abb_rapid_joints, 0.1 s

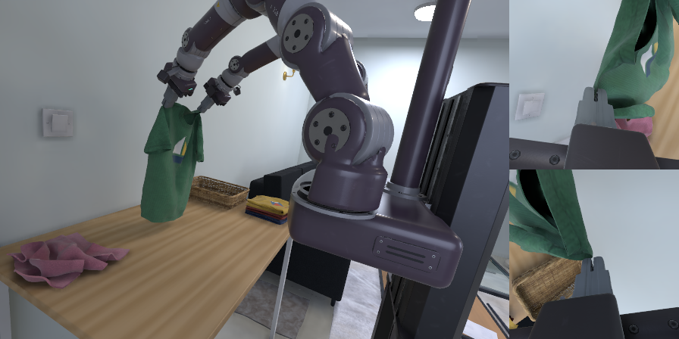R joints 5 17 18 81 0 21 -96, 639 -244 477, 68 -6 -73, 73 3 68, 1. L joints -23 32 2 77 1 25 -68, 635 -53 479, 63 -27 -72, -77 -10 -63, 2. Torso joints 821. Base. Camera 39 582 463, 37 -91 -19, -90 -40 14
T_ROB_R: MoveAbsJ [5.4,17.3,17.6,80.8,0.0,20.8,-95.7], vmax, fine, tool0;
T_ROB_R: g_MoveTo 1.5;
T_ROB_L: MoveAbsJ [-22.6,32.2,2.4,77.1,1.1,24.6,-68.1], vmax, fine, tool0;
T_ROB_L: g_MoveTo 2.2;
Set_torso [821.0];
Set_base [0.0,0.0,0.0];

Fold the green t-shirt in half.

T_ROB_R: MoveAbsJ [5.0,20.3,17.1,77.1,0.0,16.8,-95.2], vmax, fine, tool0;
T_ROB_R: g_MoveTo 2.6;
T_ROB_L: MoveAbsJ [-21.7,35.0,2.0,73.4,0.7,20.7,-68.5], vmax, fine, tool0;
T_ROB_L: g_MoveTo 3.0;
Set_base [-0.2,0.0,0.0];
